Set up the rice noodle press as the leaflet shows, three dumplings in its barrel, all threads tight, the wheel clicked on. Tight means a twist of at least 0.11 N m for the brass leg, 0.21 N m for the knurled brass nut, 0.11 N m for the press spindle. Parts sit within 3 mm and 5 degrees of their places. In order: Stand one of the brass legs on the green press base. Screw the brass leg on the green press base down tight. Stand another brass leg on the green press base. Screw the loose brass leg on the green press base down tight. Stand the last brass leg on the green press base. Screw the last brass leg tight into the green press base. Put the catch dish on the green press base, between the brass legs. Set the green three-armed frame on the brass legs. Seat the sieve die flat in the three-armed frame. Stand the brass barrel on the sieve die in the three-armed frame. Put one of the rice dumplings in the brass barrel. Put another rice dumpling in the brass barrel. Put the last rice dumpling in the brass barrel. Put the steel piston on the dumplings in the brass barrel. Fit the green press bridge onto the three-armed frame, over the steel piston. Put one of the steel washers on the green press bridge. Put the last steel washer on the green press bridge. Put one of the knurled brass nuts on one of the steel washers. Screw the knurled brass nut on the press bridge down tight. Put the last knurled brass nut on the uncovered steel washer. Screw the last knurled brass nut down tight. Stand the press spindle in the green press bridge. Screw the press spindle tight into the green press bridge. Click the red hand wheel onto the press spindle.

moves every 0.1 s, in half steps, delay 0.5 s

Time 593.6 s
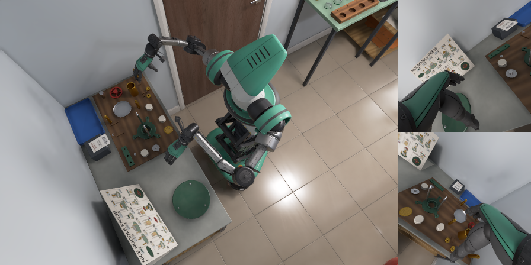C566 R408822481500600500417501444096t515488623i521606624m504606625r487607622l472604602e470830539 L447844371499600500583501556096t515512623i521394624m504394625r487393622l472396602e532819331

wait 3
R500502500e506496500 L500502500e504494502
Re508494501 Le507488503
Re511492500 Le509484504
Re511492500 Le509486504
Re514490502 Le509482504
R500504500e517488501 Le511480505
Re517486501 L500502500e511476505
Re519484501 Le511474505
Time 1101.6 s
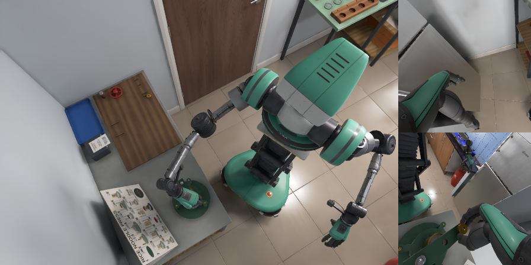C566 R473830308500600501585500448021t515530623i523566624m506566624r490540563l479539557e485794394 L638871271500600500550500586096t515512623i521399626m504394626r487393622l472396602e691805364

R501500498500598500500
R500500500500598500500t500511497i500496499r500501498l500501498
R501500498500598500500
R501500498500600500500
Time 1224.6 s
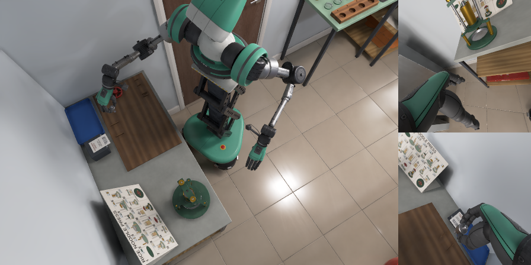C566 R366813426500600501442500419020t515529624i523565625m506564625r490543556l478542551e402807515 L551871369500600500551500586096t515512623i521399626m504394626r487393622l472396602e605805462

Rt499517495 B506523525
B509534537
B511543547
B512551554
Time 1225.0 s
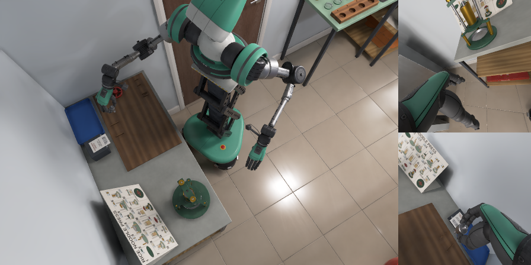C566 R366812425500600500442500419020t515529624i523565625m506564625r490543556l478542551e402807514 L552870369500600500551500586096t515512623i521399626m504394626r487393622l472396602e605805462

B513556560
B514560564
B514561566
B513560565
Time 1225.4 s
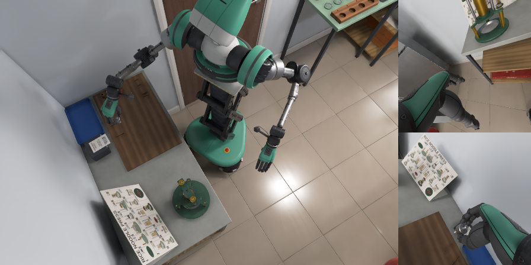C566 R381813399500600500451500413020t514529624i523565625m506564626r490543556l478542551e408807491 L572870363500600500542500591096t515512623i521399626m504394626r487393622l472396602e616805461

B513556562
B512551555
B511544547
B509535538
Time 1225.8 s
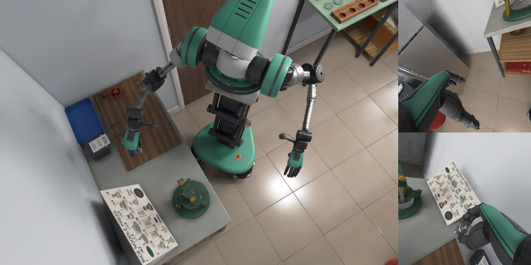C566 R416813356500600500468500405020t514529624i523565625m506564626r490543556l478542551e425807452 L610871357500600500524500597096t515512623i521399626m504394626r487393622l472396602e634805462

Rt502516495 B506524527
B503513514
hold
hold
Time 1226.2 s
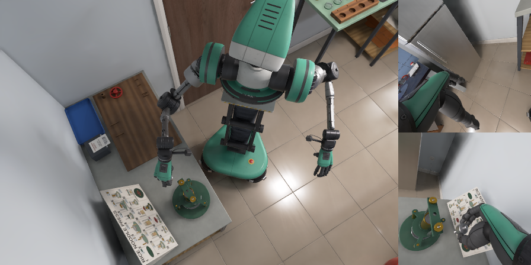C566 R454812324499600501485500401020t514529624i523565625m506564626r490543556l478542551e445807421 L645871358500600500507500600096t515512623i521399626m504394626r487393622l472396602e651805466

hold
hold
hold
hold
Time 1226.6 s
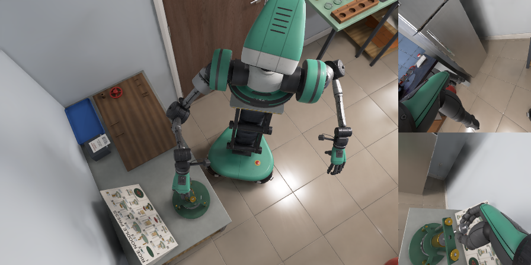C566 R467812317499600500490500401020t515529624i523565625m506564626r490543556l478542551e453807412 L655871360499600500502500600096t515512623i521399626m504394626r487393622l472396602e655805468

hold
hold
hold
hold
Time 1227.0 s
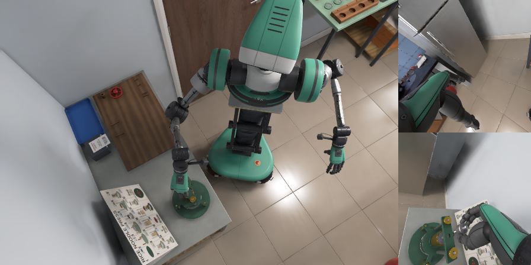C566 R466812317500600500490500401020t515529624i523565625m506564626r490543556l478542551e453807412 L655871360500600500502500600096t515512623i521399626m504394626r487393622l472396602e655805468

hold
hold
hold
hold
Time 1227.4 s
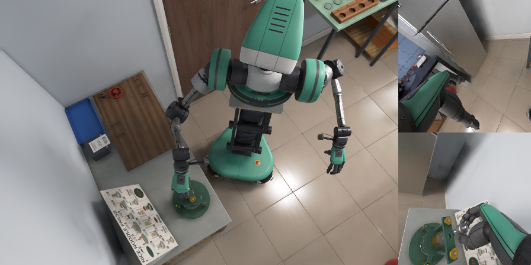C566 R466812317500600500490500401020t515529624i523565625m506564626r490543556l478542551e453807412 L654871361500600500502500600096t515512623i521399626m504394626r487393622l472396602e655805468

hold
hold
hold
R499508502
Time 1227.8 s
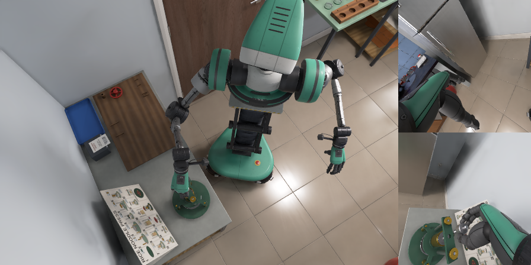C566 R466812317500600500490500401020t515529624i523565625m506564626r490543556l478542551e453807412 L655871360500600500502500600096t515512623i521399626m504394626r487393622l472396602e655805468

R498518506
R497524507500498500500
R496524505
R496524505
R498522506
R498512504
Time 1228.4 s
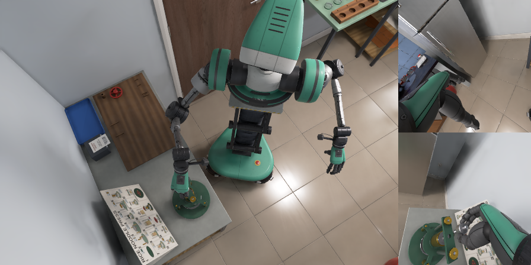C566 R466814317500600500490500401020t515529624i523565625m506564626r490543556l478542551e452808414 L655871360500600500502500600096t515512623i521399626m504394626r487393622l472396602e655805468

hold
R500498500
R500498500500498500500
hold
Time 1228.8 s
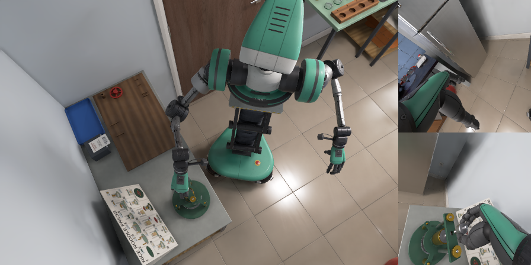C566 R465819318500600500491500400020t515529624i523565625m506564626r490543556l478542551e452810417 L655871361500600500502500600096t515512623i521399626m504394626r487393622l472396602e655805468

hold
hold
hold
hold
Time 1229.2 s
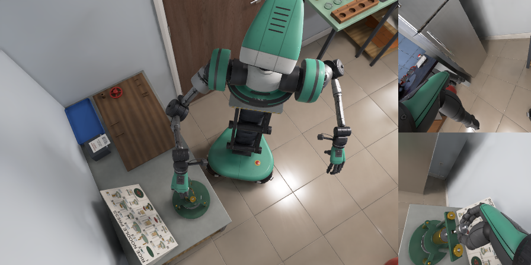C566 R465820319500600500491500400020t515529624i523565625m506564626r490543556l478542551e452810417 L655871360500600500502500600096t515512623i521399626m504394626r487393622l472396602e655805468

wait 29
Ri499491497
hold
hold
R502504501
R502508501
R504512500
R504512500
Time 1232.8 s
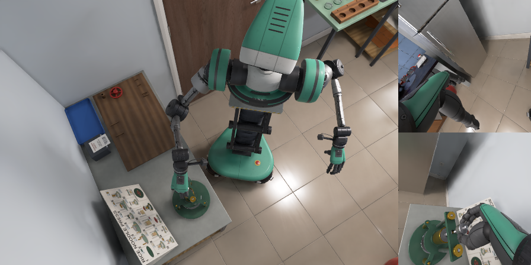C566 R465820319500600500491500400020t515529624i524565625m506564626r490543556l478542551e452810417 L655871360500600500502500600096t515512623i521399626m504394626r487393622l472396602e655805468

R502512501
R500508500
R500506500
R500504500
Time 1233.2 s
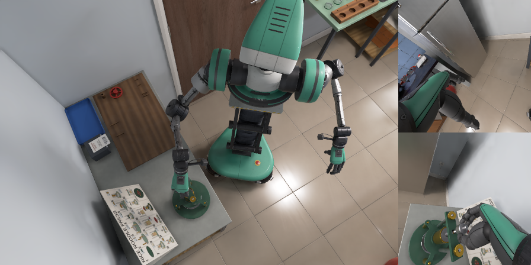C566 R465821319500600500491500400020t515529624i524565625m506564626r490543556l478542551e452811418 L655871360500600500502500600096t515512623i521399626m504394626r487393622l472396602e655805468

hold
hold
hold
hold
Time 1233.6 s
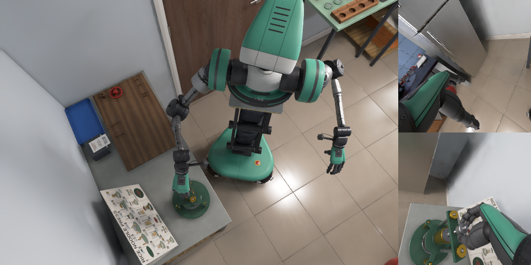C566 R465824319500600500491500400020t515529624i524565625m506564626r490543556l478542551e453811418 L655871360500600500502500600096t515512623i521399626m504394626r487393622l472396602e655805468

hold
R502498501
hold
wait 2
R502504501
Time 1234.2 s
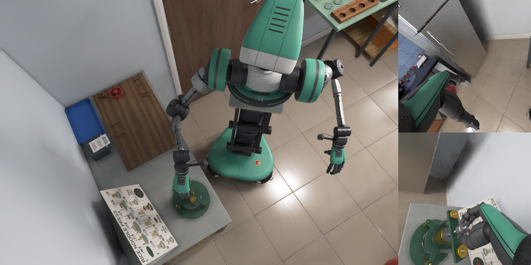C566 R465825319500600500491500400020t515529624i524565625m506564626r490543556l478542551e453811418 L655871360500600500502500600096t515512623i521399626m504394626r487393622l472396602e655805468

R502506501
R502508501t502515496i498492498m501492497
R500508500500506500500
R500506500500534500500
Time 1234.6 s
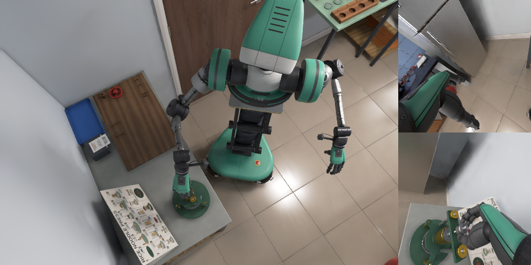C566 R465824319500600500491500400020t515529624i524565625m506564625r490543556l478542551e453811418 L655871360500600500502500600096t515512623i521399626m504394626r487393622l472396602e655805468

R503500499500564500500t502515496i499493498m500493497
R503500499500578500500
R503500499500580500500
R503500499501582503500
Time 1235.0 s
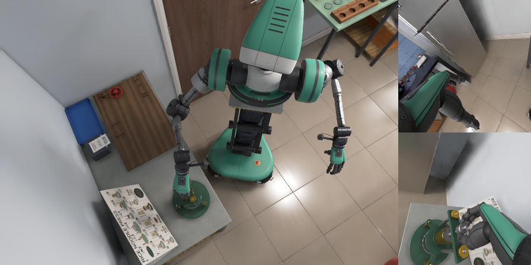C566 R465826319500600500490500401021t515529624i523565625m507564625r490543556l478542551e453812419 L655871360500600500502500600096t515512623i521399626m504394626r487393622l472396602e655805467

R501502498501576503500t502511497i499495498m500495498
R501500498499546502500t501504499i500498499m500498499
R501500498500506500500t500499500i500501500m500501500
R500500500502456501500i500502500m500501500
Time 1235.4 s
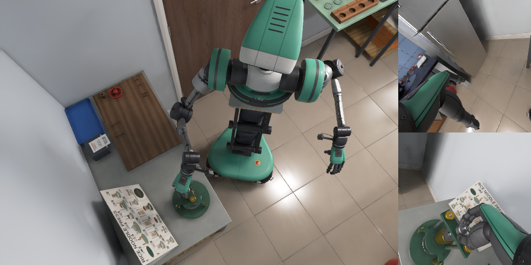C566 R465826319501600500441500419021t514528624i524564625m507564625r490543556l478542551e459815413 L655871361500600500502500600096t515512623i521399626m504394626r487393622l472396602e655805468

R500498500502414501500t501498500i500502500m500502500
R500496500501394498500t500498500i500503500m500502500
R499496502499390497500t500495500i500504501m500505500r500499501l500499501
R497494501499392497500t500497500r500499502
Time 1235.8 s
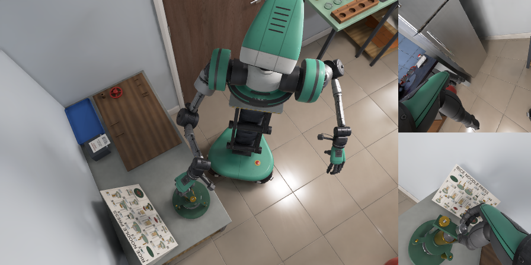C566 R465826318500600500418500443023t514527624i524565625m507565625r490543556l478542551e465815408 L655871360500600500502500600096t515512623i521399626m504394626r487393622l472396602e655805468

R497494501499392497500r500498506l500499504
R498496499499392497500i500501500r500499504l501498506
R496498498499392497500r500498507
R496500498501390498500r500499505l500500503
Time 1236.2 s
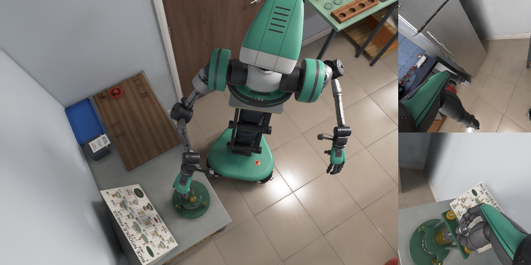C566 R466826318500600501476501403029t514524624i524568625m507568626r490543556l478542551e455813417 L655871361500600500502500600096t515512623i521399626m504394626r487393622l472396602e655805468

R498500499501390498500r500499504l500500502
R500500500499392497500r500500502
R502500501499400497500t501503500i500497500m499496500l501499502
R502498501500438500500t501509500i500492500m499494500
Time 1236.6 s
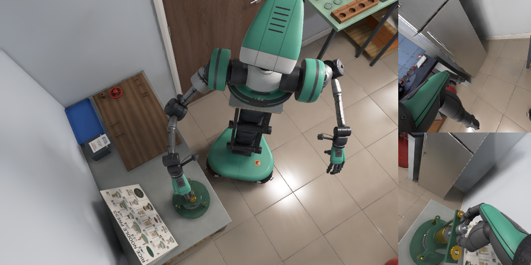C566 R465826319499600501554501416033t514522624i524570625m507571626r490541561l478540557e450807415 L655871361500600500502500600096t515512623i521399626m504394626r487393622l472396602e655805468

Rt501510500i500495500
R499498502500504500500t500505500i500495500m500494500
R499500502500516500500t500501500i500498500m500497500
R500500500500550500500t501506498i499496499m500497498l500500499
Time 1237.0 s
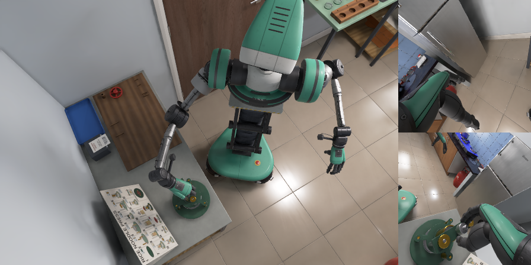C566 R465826318500600500598500481033t514523624i524570625m507570626r490540566l478539559e455796399 L655871360500600500502500600096t515512623i521399626m504394626r487393622l472396602e655805468

R498500499500588500500t502512496i499494498m500495497r500500497l500500498
R497500501500604500500t503517495i499492498m500494497l501500497
R500498500497606501500t502515496i499492498r500500497
R500498500497606501500m500493498r500500497l501501497
